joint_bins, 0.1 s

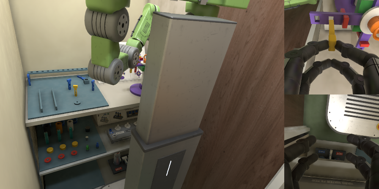R joints -4 -12 -11 85 155 88 58, 215 -186 610, -21 0 -98, -17 99 3, 50, tips 18 -33 147, 18 33 147, -18 33 147, -18 -33 147. L joints -50 0 81 51 133 149 -5, 360 -219 1143, 1 -36 -93, 100 -1 2, 5, tips 18 11 146, 18 -10 146, -18 -5 145, -18 4 145. Torso joints 779. Base. Camera -535 403 1469, 74 -46 -49, -46 -88 13

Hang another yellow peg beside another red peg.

128 128 128 128 128 128 128 101 128 128 128 128 128 128 128 128 128 128 128 128 128 127 125 131 130 126 130 0 128 128 128 128 128 128 128 128 128 128 128 128 128 128 128 128
